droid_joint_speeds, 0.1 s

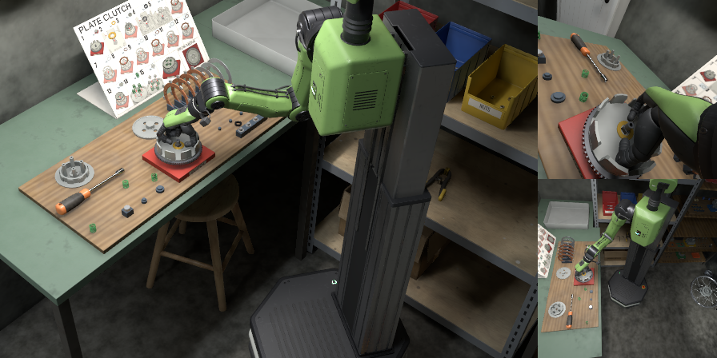R joints -5 20 125 -86 35, 438 -270 911, 3 1 -100, 89 -45 2, 23, tips 16 17 107, 18 65 108, 7 45 64, -10 42 58. Torso joints 774. Base. Camera 636 1346 2317, -21 -70 -69, -97 25 4

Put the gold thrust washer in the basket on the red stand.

[0.01, 0.00, -0.03, 0.01, 0.00, 0.73, 0.006, 0.018, -0.007, 0.000, 0.000, 0.000, 0.000, 0.010, 0.011, 0.000, 0.000, 0.011, 0.000, 0.000, 0.000, 0.00]
